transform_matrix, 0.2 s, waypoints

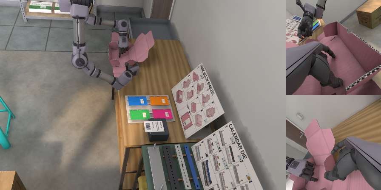R 370 -166 890, -16 95 -26, 98 12 -17, 38, tips 15 10 125, 24 83 126, 5 43 72, -11 40 64, -27 38 58. L 322 51 817, -1 1 -100, 2 100 1, 45, tips 15 -6 124, 24 -88 125, 5 -44 74, -11 -40 66, -27 -38 60. Base. Camera 60 -1477 2039, 22 64 -73, 97 -17 14
right matrix: 0.131 0.978 -0.161 0.370 0.282 0.119 0.952 -0.166 0.951 -0.170 -0.260 0.890; gripper: 0.038; thumb: 0.015 0.010 0.125; index: 0.024 0.083 0.126; middle: 0.005 0.043 0.072; ring: -0.011 0.040 0.064; little: -0.027 0.038 0.058
left matrix: -1.000 0.020 -0.008 0.322 0.019 1.000 0.014 0.051 0.008 0.013 -1.000 0.817; gripper: 0.045; thumb: 0.015 -0.006 0.124; index: 0.024 -0.088 0.125; middle: 0.005 -0.044 0.074; ring: -0.011 -0.040 0.066; little: -0.027 -0.038 0.060
base: 0.000 0.000 0.000

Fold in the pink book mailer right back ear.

right matrix: 0.211 0.976 -0.046 0.376 0.180 0.007 0.984 -0.153 0.961 -0.215 -0.174 0.890; gripper: 0.049; thumb: 0.015 0.003 0.124; index: 0.024 0.090 0.126; middle: 0.005 0.043 0.075; ring: -0.011 0.040 0.066; little: -0.027 0.038 0.059
left matrix: -1.000 0.010 0.000 0.321 0.010 0.999 0.045 0.051 0.000 0.045 -0.999 0.809; gripper: 0.047; index: 0.025 -0.093 0.125; ring: -0.011 -0.040 0.067
